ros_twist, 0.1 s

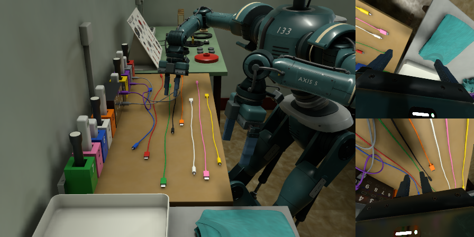R 378 -265 96, 24 26 -94, -76 65 -1, 26. L 428 328 180, 21 -3 -98, 14 99 0, 110. Base. Camera 835 1015 638, -32 -84 -43, -93 36 -2

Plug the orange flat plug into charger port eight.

right_twist: {linear: {x: -0.024, y: 0.169, z: -0.052}, angular: {x: -0.02, y: -0.03, z: 0.73}}
right_gripper: {position: 0.026}
left_twist: {linear: {x: 0.000, y: 0.000, z: 0.000}, angular: {x: 0.00, y: 0.00, z: 0.00}}
left_gripper: {position: 0.110}
cmd_vel: {linear: {x: 0.000, y: 0.000}, angular: {z: 0.00}}
